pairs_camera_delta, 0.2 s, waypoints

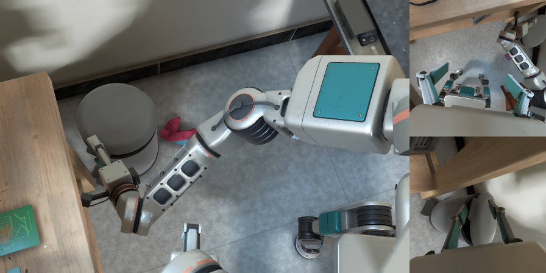R -281 40 1141, -51 -51 69, -10 -76 -64, 60. L -31 239 686, -9 29 95, 9 -95 29, 144. Camera 1497, 9 -29 -95

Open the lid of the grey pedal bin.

R: position x=+17 y=-61 z=-64 rotation rx=-16.7 ry=-3.1 rz=+5.5 grip=-1 | L: position x=+0 y=+0 z=+0
